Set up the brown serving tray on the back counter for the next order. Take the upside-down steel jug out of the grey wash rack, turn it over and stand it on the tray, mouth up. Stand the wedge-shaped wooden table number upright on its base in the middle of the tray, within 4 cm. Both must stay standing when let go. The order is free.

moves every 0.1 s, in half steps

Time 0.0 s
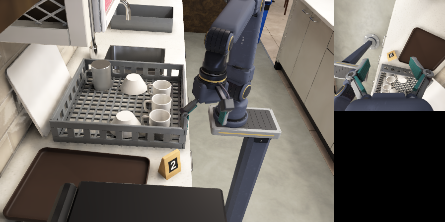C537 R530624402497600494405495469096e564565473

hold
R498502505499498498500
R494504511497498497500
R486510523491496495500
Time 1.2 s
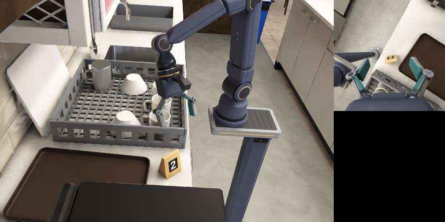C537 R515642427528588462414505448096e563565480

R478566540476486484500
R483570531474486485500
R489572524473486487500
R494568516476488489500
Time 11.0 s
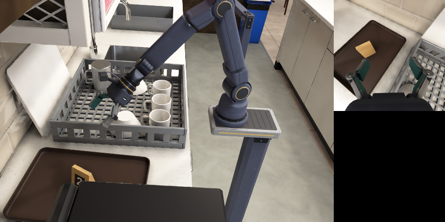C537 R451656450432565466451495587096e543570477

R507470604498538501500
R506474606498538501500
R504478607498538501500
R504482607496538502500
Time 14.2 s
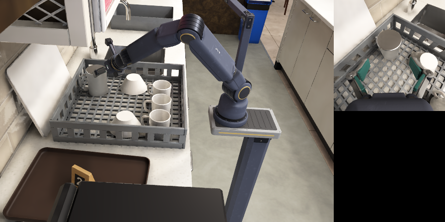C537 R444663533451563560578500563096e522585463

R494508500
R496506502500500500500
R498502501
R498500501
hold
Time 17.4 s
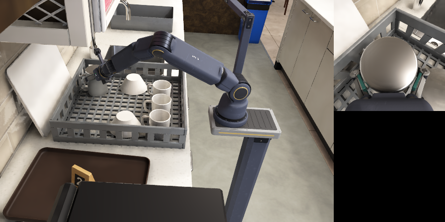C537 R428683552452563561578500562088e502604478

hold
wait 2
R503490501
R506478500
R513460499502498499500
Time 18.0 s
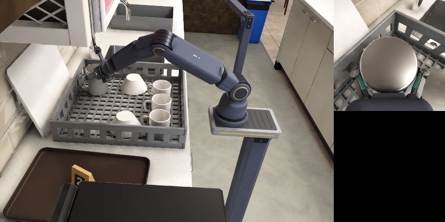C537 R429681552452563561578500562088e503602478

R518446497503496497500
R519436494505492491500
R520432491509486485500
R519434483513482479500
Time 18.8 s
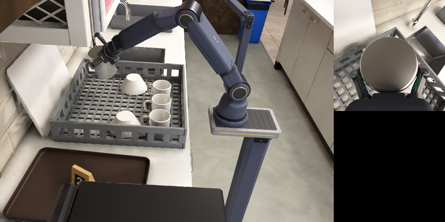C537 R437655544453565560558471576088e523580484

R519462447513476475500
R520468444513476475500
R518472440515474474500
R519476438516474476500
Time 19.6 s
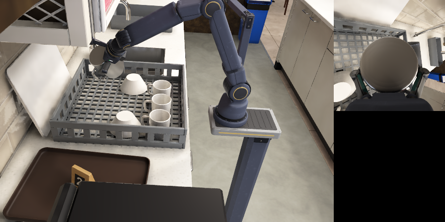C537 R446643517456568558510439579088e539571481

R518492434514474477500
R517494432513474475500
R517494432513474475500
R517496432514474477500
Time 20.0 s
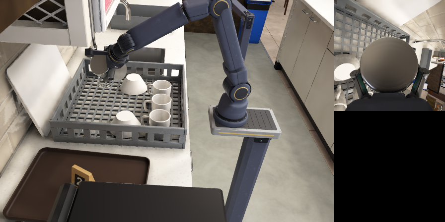C537 R450641502457570557482432571088e542570479

R518500434514474477500
R518502434513476475500
R518502434511476476500
R518502434512474478500
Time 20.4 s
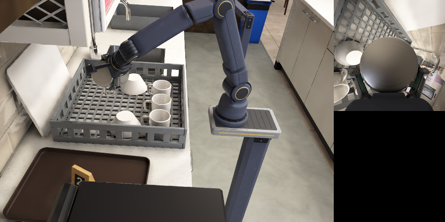C537 R455642487459572556456430557088e543570476

R517506432512472478500
R518508434512474478500
R516508435512474478500
R516510435512474478500
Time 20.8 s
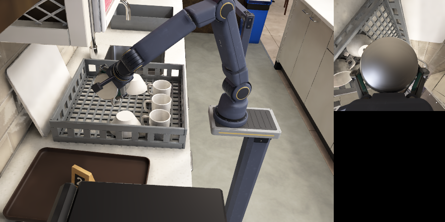C537 R459643472459573555434435538088e542571473

R516512435512474478500e491508473
R516514435512472478500
R516516435512472478500
R517518437512474478500
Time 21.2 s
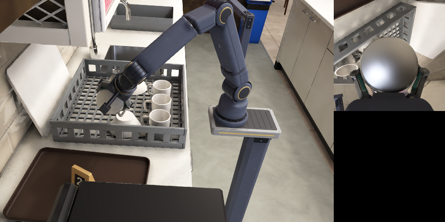C537 R463646458461575554418445516088e540573467

R517520437512472478500
R516522439512472478500
R515524437510472478500
R516528439510472478500
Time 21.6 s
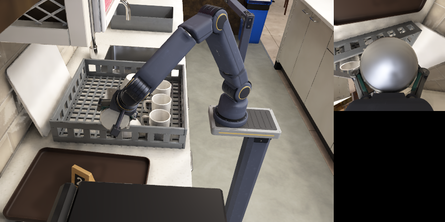C537 R466652444462576553409460493088e536576461

R514530440510472478500
R513534443510472478500
R514538444510472478500
R513542449510472478500
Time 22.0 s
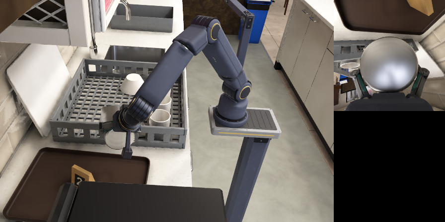C537 R470659431464578552407478469088e531582455

R513546453510472478500
R511550459511470480500
R507554465509472481500
R506552474507474482500
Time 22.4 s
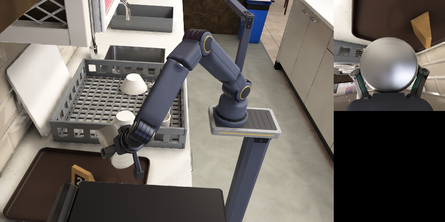C537 R472671421465579551414496448088e526589448

R504546483506478484500
R502532490506484489500
R502520495503490492500
R501510497
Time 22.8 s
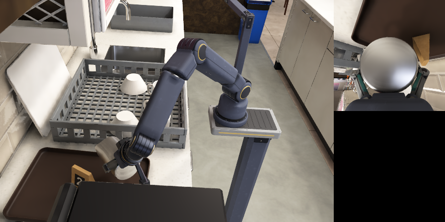C537 R473679419466580550422506438088e523594446

hold
hold
hold
R500508500
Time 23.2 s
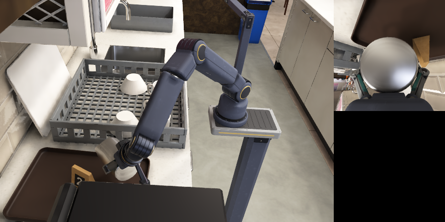C537 R473679419467580550422506437088e522594446

R500518500
R500532500
R500544500
R500546500
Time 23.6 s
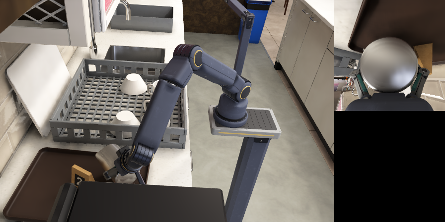C537 R473688419467580550422506438088e520597444

R502538499
R502526499
R500514500500500500510e502506490
hold
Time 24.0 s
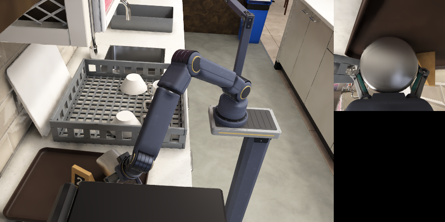C537 R473693419467580550422506438088e519601442

R500500500
hold
hold
hold
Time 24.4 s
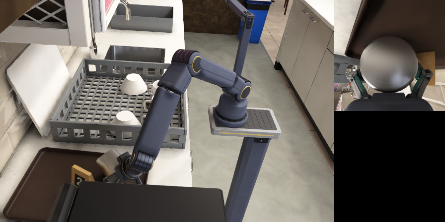C537 R473693419466580550422506438096e520600441

hold
hold
hold
R500500500497500497500
R500500500493500494500
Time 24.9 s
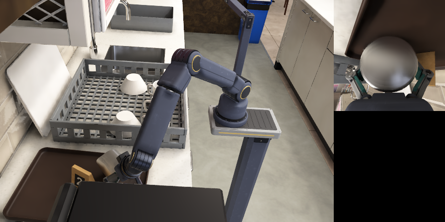C537 R473693419468581548422506438096e519600442

R498500501487500490500
R497502503480502484500
R497502503474502480500
R499502503471502477500
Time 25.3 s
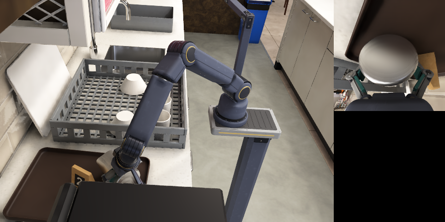C537 R472693419479591535422506437096e516597449

R499502503471502477500
R497502503471504477500
R497500503470504476500
R497500503470502476500
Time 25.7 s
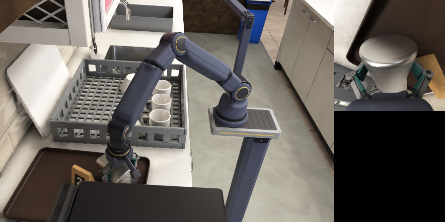C537 R472693420497599513422506438096e511597462

R497502503471502477500e468518568
R499502503470502476500e461532577
R497500503470502476500e461542582
R497500503471502477500e462552581
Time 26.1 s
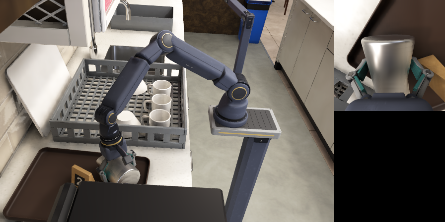C537 R471693421515598491422506437096e503603478

R499500503471502477500e467560577
R497500503470504476500e470568573
R497500503470504476500e475576569
R497498503471502477500e480578561
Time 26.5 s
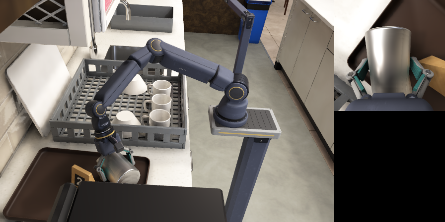C537 R471693421532589469422506437096e496618494

R497498503474502480500e488566544
R499500503478502483500e492556532
R498500501484502487500e494546522
R500500500490500491500e496532512
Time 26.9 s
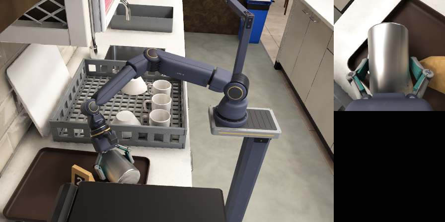C537 R470693422542580456422506438096e494631502

hold
hold
R500502500500500500460
R500502500500500500460
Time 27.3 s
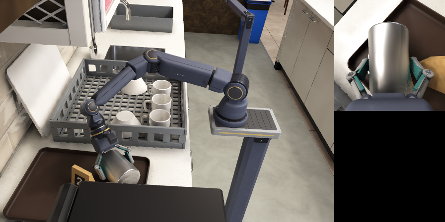C537 R470693422543579455422506437096e494632503

R500500500500500500460
hold
R500500500500500500460
R500500500500500500460
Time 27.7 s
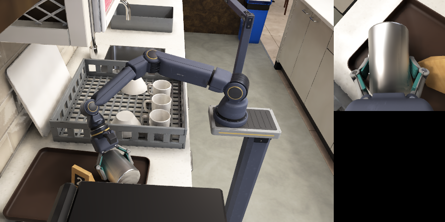C537 R470693422543579455422506437088e494632503

R500500500500500500490
R500500500500500500490
R500498500500500500490
R500492500
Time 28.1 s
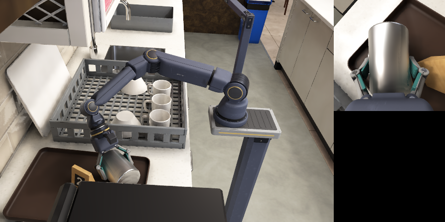C537 R470693422543579455422506437087e494632503

R500482500499500503500
R500474500499498507500
R499466498498496512500
R497464499500492520500
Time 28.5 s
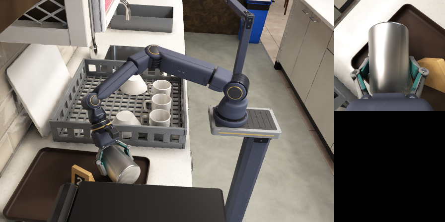C537 R470687422539580455423502436087e495628504

R498466501500490526500
R499472498500490530500
R499476498501488532500
R499476498503488533500
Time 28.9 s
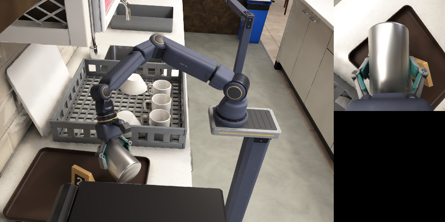C537 R470681421523588458430485430087e498619506

R500476496503490533500
R500478494505490533500
R500478494508490534500
R501478491508490534500
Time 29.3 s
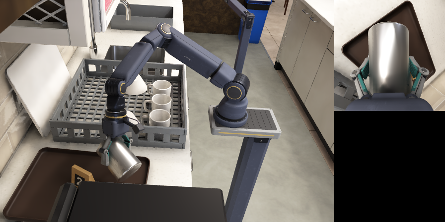C537 R470676420502593463442471424087e503608506

R501478491509492533500
R502478490511492532500
R504480488511492532500
R503482486511492532500
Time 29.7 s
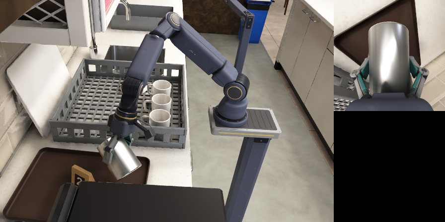C537 R470671417477593471458463417087e509597501

R503484486513492531500
R506486482515492531500
R505488481518494532500
R505492481518494532500
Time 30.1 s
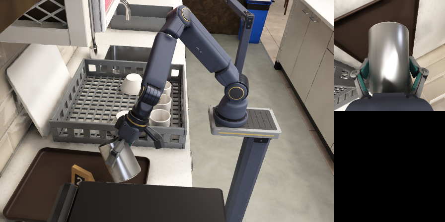C537 R471669413455587480472465410087e515587491

R505496481519492529500
R505500481521492528500
R507504482521494528500
R506506482521492528500
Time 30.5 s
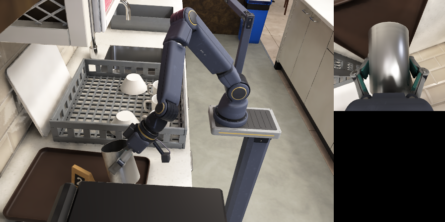C537 R472669409437577489485474405087e518585478

R505510485522492526500
R504516490523492525500
R503516492525492524500
R503516492524494520500
